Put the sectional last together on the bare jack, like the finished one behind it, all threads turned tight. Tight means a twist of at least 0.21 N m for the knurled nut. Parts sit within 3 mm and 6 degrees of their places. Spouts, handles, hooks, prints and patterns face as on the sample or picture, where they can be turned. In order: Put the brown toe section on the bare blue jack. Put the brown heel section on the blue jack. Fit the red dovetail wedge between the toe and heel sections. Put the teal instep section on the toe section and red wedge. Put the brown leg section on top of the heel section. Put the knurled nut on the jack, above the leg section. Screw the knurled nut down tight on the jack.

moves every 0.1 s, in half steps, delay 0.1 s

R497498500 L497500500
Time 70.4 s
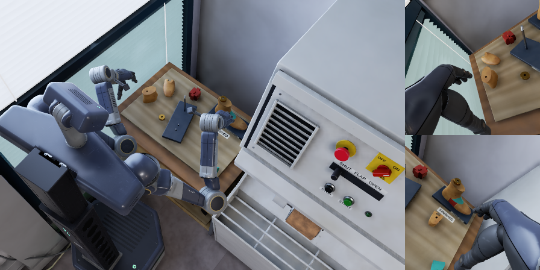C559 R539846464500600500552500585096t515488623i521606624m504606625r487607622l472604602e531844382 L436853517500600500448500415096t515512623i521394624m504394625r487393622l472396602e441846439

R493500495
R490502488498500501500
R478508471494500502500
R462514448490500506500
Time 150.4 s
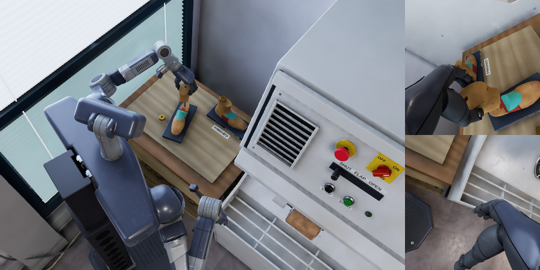C559 R527855363466591475573542554096t515488623i521606624m504606625r487607622l472604602e514823288 L502859522500600500406500534040t515481624i523426625m506426625r490457556l478458551e414832503

L499496498
hold
hold
L501504496503500501500
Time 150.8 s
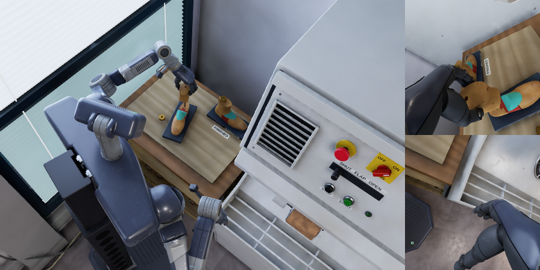C559 R527855363466591475573542554096t515488623i521606624m504606625r487607622l472604602e514823288 L502858522500600500406500534040t515480624i524426625m507426625r490457556l478458551e414832503

L502510493505500502500
L500516494
L499520496e497504497
L497530499497500499500
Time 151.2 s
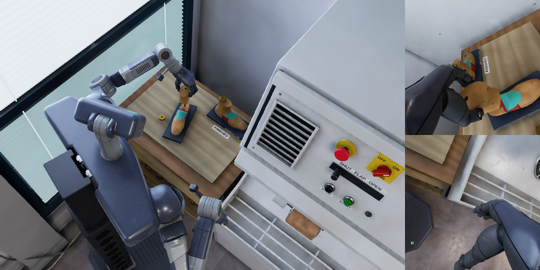C559 R527855363466591475573542554096t515488623i521606624m504606625r487607622l472604602e514823288 L502862522498600502406498534040t515481624i524426625m507426625r490457556l478458551e414833502

L499540503
L499554503497500499500
L498560501497500499500t503478495
L497552499
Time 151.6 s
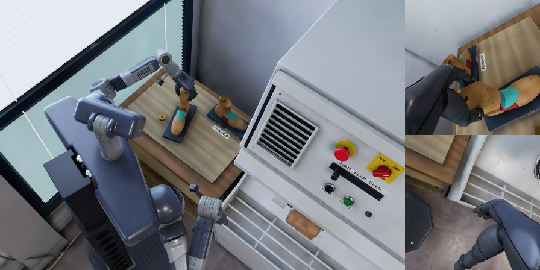C559 R527855363466591475573542554096t515488623i521606624m504606625r487607622l472604602e514823288 L502872522499600500406499534040t515481624i524426625m507426625r490457556l478458551e413836500

L497538499
L499522498
L499510498t502483496i499509498m499507498
Lt501494499i500503499m500502499
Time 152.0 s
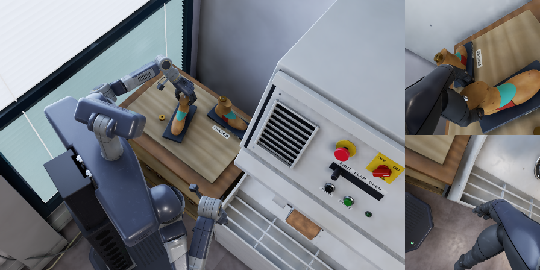C559 R527855363466591475573542554096t515488623i521606624m504606625r487607622l472604602e513823288 L502880522499600500406500534040t515481624i524426625m507426625r490457556l478458551e414841497

Lt500501500i500499500m500499500
Lt500502500i500498500m500498500
Lt500503500i500497500m500497500
Lt500504500i500496500m500496500
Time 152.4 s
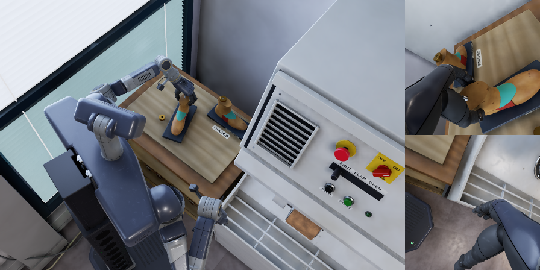C559 R527855363466591475573542554096t515488623i521606624m504606625r487607622l472604602e514823288 L502880522499600500406499534044t515483624i524424625m507424625r490457556l478458551e414841497

Lt500506500i500495500m500494500r500502503l500502504
Lr500503504l500501503
Lt500502500r500502506l501502506
Ll501501504
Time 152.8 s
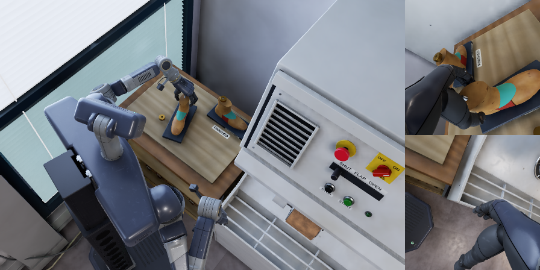C559 R527855363466591475573542554096t515488623i521606624m504606625r487607622l472604602e514823288 L502880522499600500406499534056t515489624i524418625m507418625r490460560l478460554e414841497

Ll500500503
Lr500500502l500500502
Lr500500502
Lr500500502
Lr500500502l501500501
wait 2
L497488499500502500500e496490506
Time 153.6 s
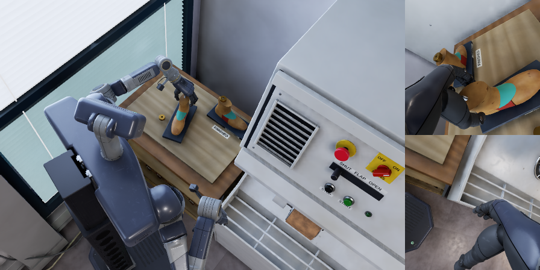C559 R527855363466591475573542554096t515488623i521606624m504606625r487607622l472604602e514823288 L502880522499600500406499534056t515489624i524418625m507418625r490460566l479461559e414841497

L495476498500504500500
L489456498500510500500
L483440495499520498500t500496500i500504500m499504500
L478448493499528498500t500495500i500505500m499505500
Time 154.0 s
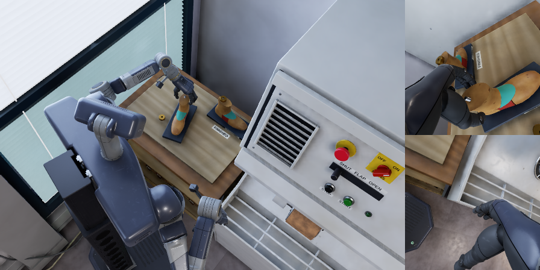C559 R527855363466591475573542554096t515488623i521606624m504606625r487607622l472604602e513823288 L501875522499600499408500538056t515489624i524418625m507418625r490460566l479461559e413838499

L474468492500532500500t500495500i500505500m500505500
L472484493500534500500i500502500m500501500
L474494492500536500500t500490499i499505500m500504499r500500498l500500498e502482512
L474500492500536500500t500497500i500502500m500502500r499500500l500501500
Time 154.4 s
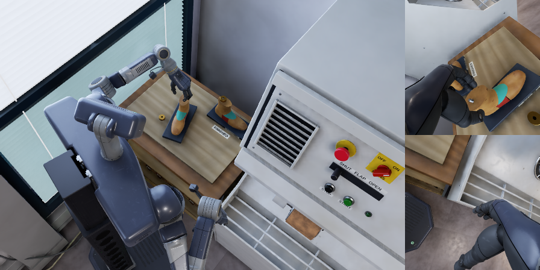C559 R527855363466591475573542554096t515488623i521606624m504606625r487607622l472604602e513823288 L496867521500600500419500559045t515484624i524423625m506423625r490460566l479461559e413834502

L471500491500534500500t500502500i500499500m500500501r500500501l500500501
L471498491500534500500r500500501l500500501
L474498492500534500500m500499500
L474500492500534500500t500501500
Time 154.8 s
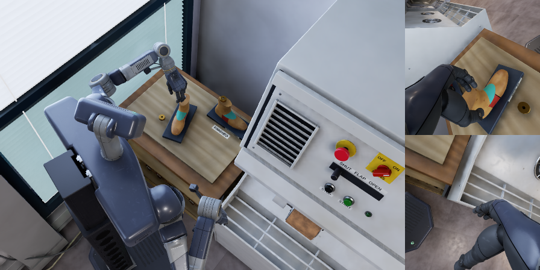C559 R527855363466591475573542554096t515488623i521606624m504606625r487607622l472604602e514823288 L490867519500600500438500579043t515482624i524424625m506424626r490460566l479461560e414831503

L471502491501534502500
L471512491501534502500e502488506
L474526492500534500500e498484507
L474552492500534500500e498490505
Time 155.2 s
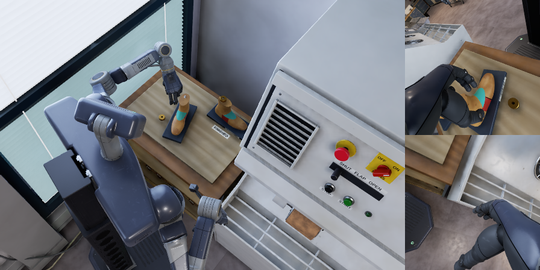C559 R527855363466591475573542554096t515488623i521606624m504606625r487607622l472604602e514823288 L485867518500600500458500591044t515483624i524424625m506424625r490460566l479461560e414829504

L472576493500534500500e504506499
L472586493500534500500e510520492
L473586491500534500500e514522491
L478578491500530500500e514520491
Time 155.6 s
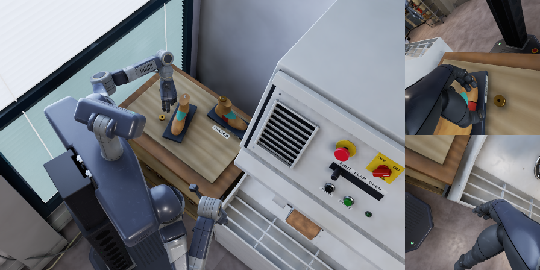C559 R527855363466591475573542554096t515488623i521606624m504606625r487607622l472604602e514823288 L478883516500600500487500599044t515483624i524424625m506424625r490460566l479461560e415830504

L481566494500524500500e514516493
L488544496500514500500
L495522498502506499500
hold
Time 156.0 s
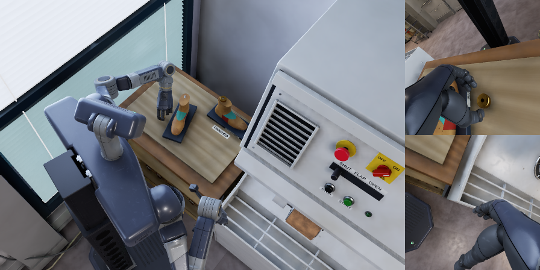C559 R527855363466591475573542554096t515488623i521606624m504606625r487607622l472604602e514823288 L475897515500600499504501600044t515483624i524424625m506424625r490460566l479461560e418834502

L497500499
L497498499500500500500
hold
L499500498
L499504498
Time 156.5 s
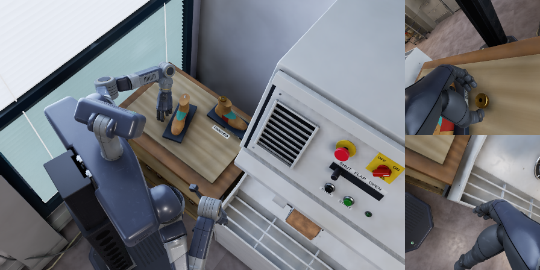C559 R527855363466591475573542554096t515488623i521606624m504606625r487607622l472604602e514823288 L474899515500600500506500600044t515483624i524424625m506424625r490460566l479461560e417834502

L497508499
L497516499
L497524499
L499524498
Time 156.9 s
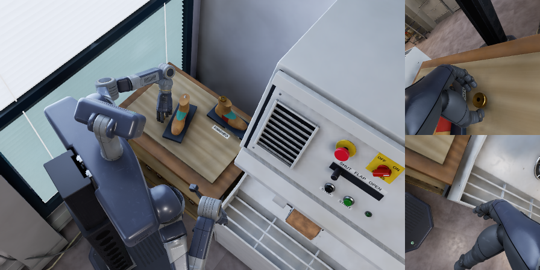C559 R527855363466591475573542554096t515488623i521606624m504606625r487607622l472604602e514823288 L474902515500600500506500600044t515483624i524424625m506424625r490460566l479461560e418835502

L500518500t500496500i500504500m500504500
L500510500t500488500i500511500m500512500
L499504498t500488500i500511500m500512500
Lt500498500i500501500m500501500
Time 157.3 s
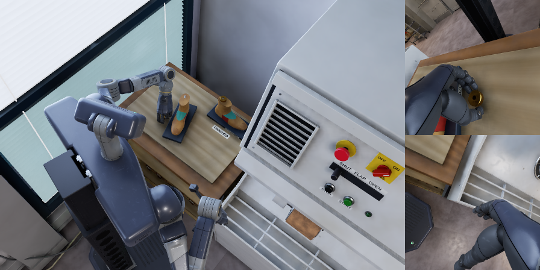C559 R527855363466591475573542554096t515488623i521606624m504606625r487607622l472604602e514823288 L474906515500600500506500600029t515475624i524431625m506432625r490460566l479461560e419836501

L497500499t501494498i500502499m500501498r500500499l500500499
Lt501487496i499505498m500504497r500500497l501500497
Lt501484495i499508498m500507497
Lt501486496r500500497l501499497
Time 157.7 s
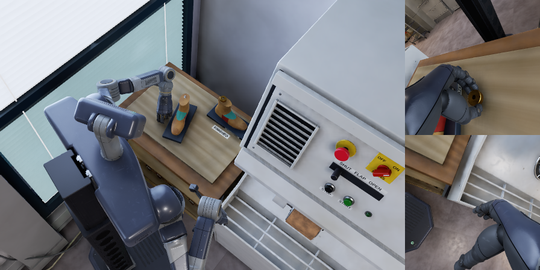C559 R527855363466591475573542554096t515488623i521606624m504606625r487607622l472604602e514823288 L474906515500600500506500600025t515472624i524432625m506433624r490460564l479461558e419837501

Li499508498m500507498r500500497
Lr500500497l500500498
Lr500500497l500500498
Ll500500498
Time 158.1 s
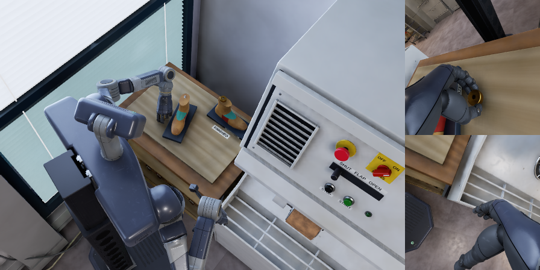C559 R527855363466591475573542554096t515488623i521606624m504606625r487607622l472604602e514823288 L474906515500600500506500600025t515472623i524432625m506433624r490460561l479460555e419837501

Lr500499497l500499498
L499494498
L499484498
L501464502500498500500r500499499l500499499
L507440502500492500500e490478512
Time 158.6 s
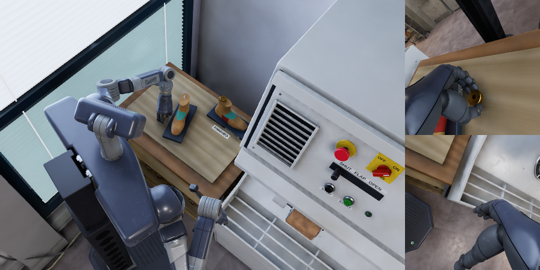C559 R527855363466591475573542554096t515488623i521606624m504606625r487607622l472604602e514823288 L474905515500600500506500600025t515472624i524432625m506433624r490459557l478459552e419836501

L517420505500482500500e488474515
L524412508500472500500r499499499l500499499e491476512
L531410510500466500500e496476512
L533410509500464500500e496474512
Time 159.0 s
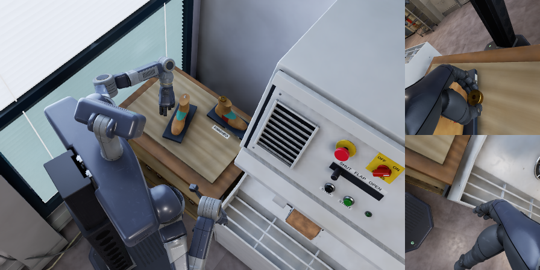C559 R527855363466591475573542554096t515488623i521606624m504606625r487607622l472604602e514823288 L477891516500600500496500600025t515472624i524432625m506433624r490458557l478458552e416831504

L533412509500462500500e498476511
L534416511500462500500e500476511
L534434511499462498500e503482509
L534458511499462498500e504490505
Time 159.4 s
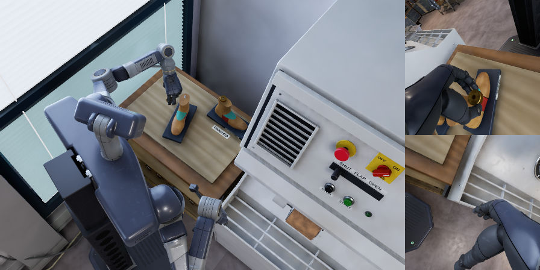C559 R527855363466591475573542554096t515488623i521606624m504606625r487607622l472604602e514823288 L485872519500600500468500595025t515472624i524432625m506433624r490458556l478458551e416826506

L533478509500462500500
L533492509500464500500
L533498509500464500500
L534500511500462500500
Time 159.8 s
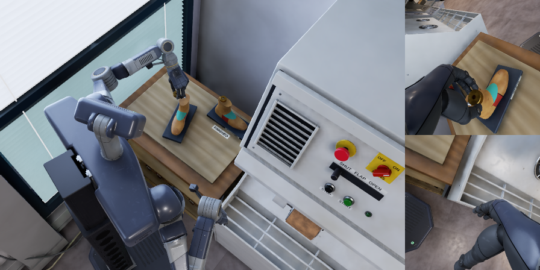C559 R527855363466591475573542554096t515488623i521606624m504606625r487607622l472604602e513823288 L494863522500600500439500579025t515472624i524432625m506433624r490458556l478458551e417825507

L531502510500466500500
L528508507502470499500e499506498
L521510505501478497500e497506497
L510512503500486500500
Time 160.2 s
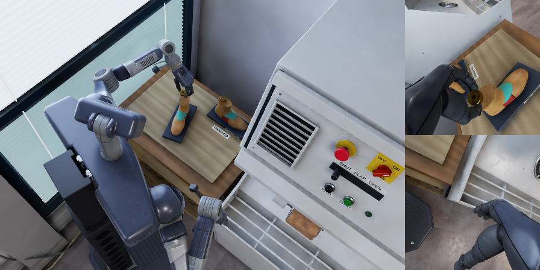C559 R527855363466591475573542554096t515488623i521606624m504606625r487607622l472604602e514823288 L501865524499600500420500561025t515472624i524432625m506433624r490458556l478458551e417827506

L503508501500494500500
hold
L499498498
hold
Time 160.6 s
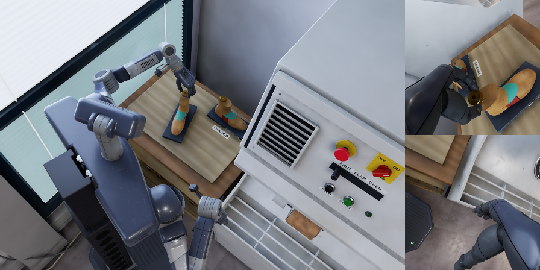C559 R527855363466591475573542554096t515488623i521606624m504606625r487607622l472604602e514823288 L503867525500600499417500555025t515472624i524432625m506433624r490458556l478458551e417828506

hold
L499502498502500499500
L499506498
L499506498
L497506499
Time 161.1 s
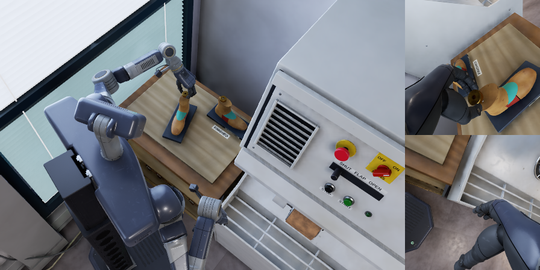C559 R527855363466591475573542554096t515488623i521606624m504606625r487607622l472604602e514823288 L503868524500600500417500555025t515472624i524432625m506433624r490458556l478458551e417828505

L497506499
L497506499
hold
L499500498
